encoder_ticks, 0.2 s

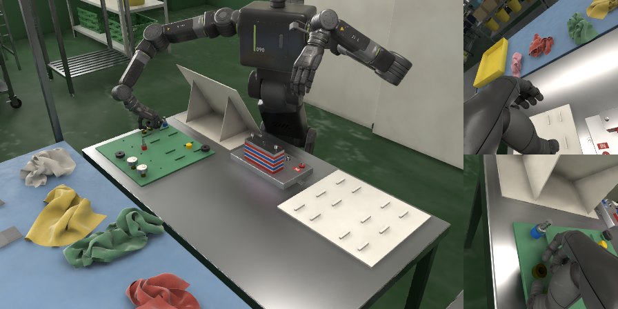R joints 51 73 -89 66 125 -78 -139, 275 -498 8, 1 0 -100, -46 89 0, 20, tips 17 23 106, 17 71 108, 6 44 75, -10 40 66, -22 39 59. L joints 70 59 -39 128 72 -99 46, 398 237 387, 0 0 -100, -98 18 0, 67, tips 15 -5 125, 21 -88 126, 4 -88 125, -12 -88 122, -27 -87 110. Torso joints 381. Base. Camera 1728 618 968, -77 -37 -52, -43 90 -2
2624,2875,1041,2801,3468,1165,463,20,17,23,106,17,71,108,6,44,75,-10,40,66,-22,39,59,2848,2720,1601,3499,2872,921,2573,67,15,-5,125,21,-88,126,4,-88,125,-12,-88,122,-27,-87,110,381,0,0,2048

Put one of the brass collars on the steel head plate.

2624,2875,1041,2801,3468,1165,463,6,18,34,106,18,60,108,6,44,74,-11,40,66,-21,39,59,2848,2720,1601,3499,2872,920,2573,67,15,-6,125,21,-88,126,4,-88,125,-12,-88,122,-28,-90,110,381,0,0,2048
